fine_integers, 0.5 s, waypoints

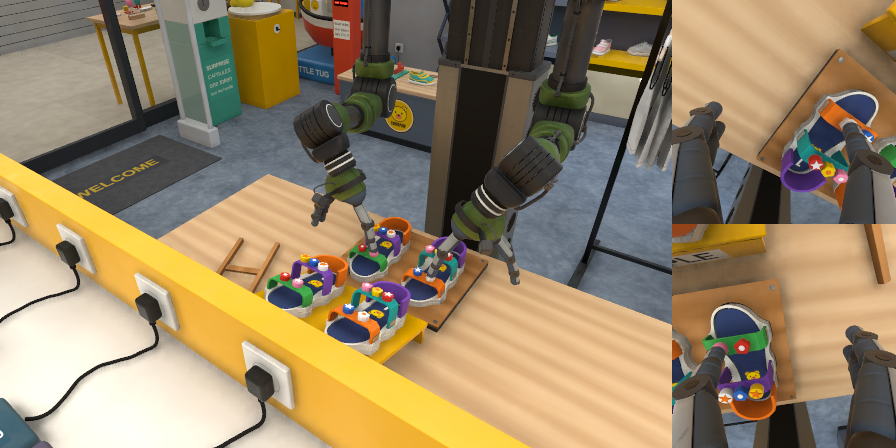R 428 -70 80, 1 -5 -100, -6 -100 5, 126, tips 0 -76 145, 12 74 146, -12 74 147. L 397 207 81, -2 5 -100, 47 -88 -5, 126, tips 0 76 145, 12 -74 146, -12 -74 146. Base. Camera 1102 438 691, -64 -51 -57, -60 80 -3
42790,-6997,8046,30910,-878,113,12610,0,-7605,14475,1152,7406,14638,-1152,7420,14669,39706,20706,8078,-29995,-7487,111,12610,0,7606,14511,1151,-7405,14628,-1152,-7381,14646,0,0,0

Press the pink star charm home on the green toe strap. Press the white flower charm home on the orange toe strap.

42440,-7131,5553,30683,-867,-25,12610,0,-7283,14641,1151,7435,14628,-1151,7417,14605,39406,20609,5624,-29838,-7449,212,12610,0,7389,14570,1151,-7406,14631,-1151,-7379,14675,-10,-16,0
